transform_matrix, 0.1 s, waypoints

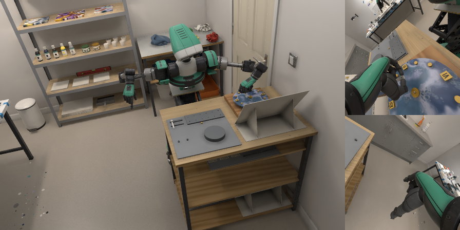R 400 -475 177, 0 0 -100, 94 -35 0, 70, tips 15 -12 123, 16 102 125, 6 44 74, -10 40 66, -22 39 60. L 488 331 114, 0 0 -100, 0 100 0, 4, tips 17 -33 107, 19 -58 109, 6 -45 63, -11 -43 56, -22 -41 51. Base. Camera 2097 -416 1246, -80 10 -59, 21 97 -12
right matrix: 0.345 0.938 -0.005 0.400 0.938 -0.345 -0.003 -0.475 -0.004 -0.003 -1.000 0.177; gripper: 0.070; thumb: 0.015 -0.012 0.123; index: 0.016 0.102 0.125; middle: 0.006 0.044 0.074; ring: -0.010 0.040 0.066; little: -0.022 0.039 0.060
left matrix: -1.000 -0.001 -0.002 0.488 -0.001 1.000 -0.002 0.331 0.002 -0.002 -1.000 0.114; gripper: 0.004; thumb: 0.017 -0.033 0.107; index: 0.019 -0.058 0.109; middle: 0.006 -0.045 0.063; ring: -0.011 -0.043 0.056; little: -0.022 -0.041 0.051
base: 0.000 0.000 0.000

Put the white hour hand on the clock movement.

right matrix: 0.340 0.941 -0.005 0.401 0.941 -0.340 0.006 -0.475 0.004 -0.006 -1.000 0.177; thumb: 0.016 -0.012 0.123; index: 0.015 0.105 0.124; middle: 0.006 0.044 0.075; little: -0.021 0.039 0.060
left matrix: -1.000 0.007 -0.004 0.486 0.007 1.000 0.007 0.367 0.004 0.007 -1.000 0.104; gripper: 0.000; thumb: 0.018 -0.039 0.104; index: 0.020 -0.051 0.104; ring: -0.011 -0.043 0.055; little: -0.021 -0.041 0.052
